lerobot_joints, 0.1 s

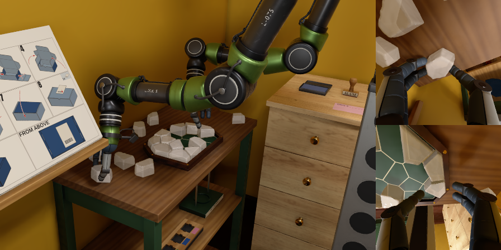R joints -10 8 83 35 -100 100, 458 -104 67, -19 -13 -97, 16 -98 11, 55, tips 0 -37 145, 12 35 147, -12 36 147. L joints 3 16 67 -29 -97 -43, 567 307 32, 25 3 -97, -70 69 -16, 40, tips 0 28 145, 12 -30 146, -12 -28 146. Torso joints 743. Base. Camera -119 1072 641, 43 -80 -42, -87 -49 4
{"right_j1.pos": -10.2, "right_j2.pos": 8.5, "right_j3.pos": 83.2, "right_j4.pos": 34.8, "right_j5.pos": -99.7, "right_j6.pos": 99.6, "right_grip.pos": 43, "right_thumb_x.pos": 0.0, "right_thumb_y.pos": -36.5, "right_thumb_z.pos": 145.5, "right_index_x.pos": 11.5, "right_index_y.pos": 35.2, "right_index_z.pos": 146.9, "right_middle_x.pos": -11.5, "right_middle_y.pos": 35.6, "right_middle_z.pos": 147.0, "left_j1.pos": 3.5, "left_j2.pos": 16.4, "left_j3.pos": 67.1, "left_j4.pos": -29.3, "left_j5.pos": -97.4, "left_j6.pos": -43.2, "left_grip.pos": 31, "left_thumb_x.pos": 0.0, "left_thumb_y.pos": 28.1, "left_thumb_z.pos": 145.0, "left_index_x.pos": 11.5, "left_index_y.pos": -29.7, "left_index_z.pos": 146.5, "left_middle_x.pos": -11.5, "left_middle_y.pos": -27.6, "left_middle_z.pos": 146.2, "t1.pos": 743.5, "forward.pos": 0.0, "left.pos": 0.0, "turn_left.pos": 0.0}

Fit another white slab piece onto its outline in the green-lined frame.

{"right_j1.pos": -4.6, "right_j2.pos": 12.9, "right_j3.pos": 80.6, "right_j4.pos": 36.7, "right_j5.pos": -100.3, "right_j6.pos": 93.1, "right_grip.pos": 44, "right_thumb_x.pos": 0.0, "right_thumb_y.pos": -36.0, "right_thumb_z.pos": 145.5, "right_index_x.pos": 11.5, "right_index_y.pos": 34.9, "right_index_z.pos": 146.8, "right_middle_x.pos": -11.5, "right_middle_y.pos": 35.3, "right_middle_z.pos": 147.0, "left_j1.pos": 3.2, "left_j2.pos": 15.7, "left_j3.pos": 71.7, "left_j4.pos": -29.6, "left_j5.pos": -100.9, "left_j6.pos": -44.9, "left_grip.pos": 20, "left_thumb_x.pos": 0.0, "left_thumb_y.pos": 19.6, "left_thumb_z.pos": 142.7, "left_index_x.pos": 11.5, "left_index_y.pos": -22.0, "left_index_z.pos": 144.7, "left_middle_x.pos": -11.5, "left_middle_y.pos": -21.8, "left_middle_z.pos": 144.7, "t1.pos": 743.5, "forward.pos": 0.2, "left.pos": 0.0, "turn_left.pos": 0.0}
